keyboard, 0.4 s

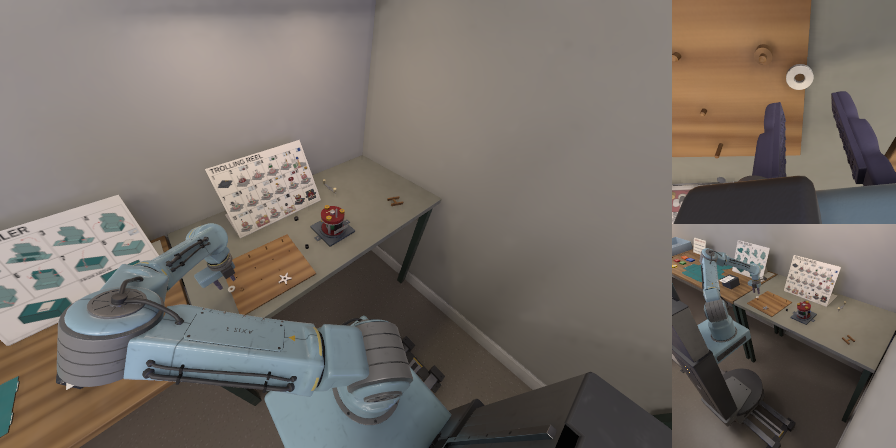R -352 653 408, 0 100 0, -70 0 -72, 33. Base. Camera 1512, 0 70 71, 100 0 0

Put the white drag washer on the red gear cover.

> f2
